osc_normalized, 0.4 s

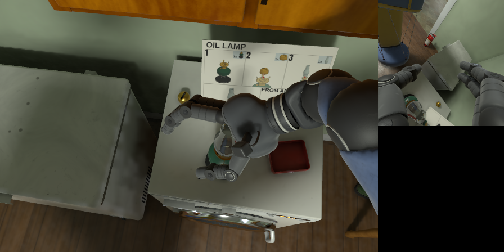R 689 -159 542, -32 72 -62, 54 67 51, 88, tips 0 -58 177, 15 53 178, -15 53 178. Camera 541 -243 1113, 31 16 -94, 30 -95 -6

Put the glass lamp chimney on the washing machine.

[0.213, -0.445, -0.271, 0.090, 0.310, -0.217, -0.08, 0.000, 0.058, 0.000, 0.000, 0.003, 0.000, 0.000, 0.003, 0.000]
